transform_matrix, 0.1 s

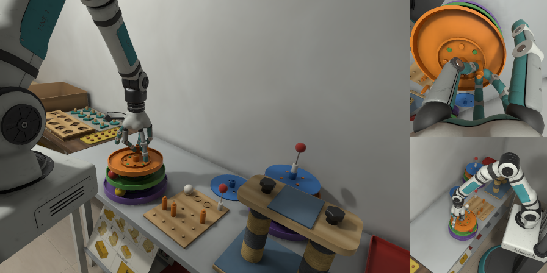R 517 54 146, 1 0 -100, 95 -32 1, 11, tips 0 -13 144, 89 -29 146, 8 11 145, -8 11 145, -89 -29 145. Base. Camera -172 -459 583, 86 31 -40, 37 -92 9
matrix: 0.316 0.949 0.009 0.517 0.949 -0.316 -0.002 0.054 0.001 0.010 -1.000 0.146; gripper: 0.011; thumb: 0.000 -0.013 0.144; index: 0.089 -0.029 0.146; middle: 0.008 0.011 0.145; ring: -0.008 0.011 0.145; little: -0.089 -0.029 0.145
base: 0.000 0.000 0.000

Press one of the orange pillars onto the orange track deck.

matrix: 0.315 0.949 0.004 0.517 0.949 -0.315 -0.003 0.054 -0.001 0.005 -1.000 0.150; gripper: 0.007; thumb: 0.000 0.012 0.125; middle: -0.007 -0.010 0.128; ring: 0.006 -0.009 0.128
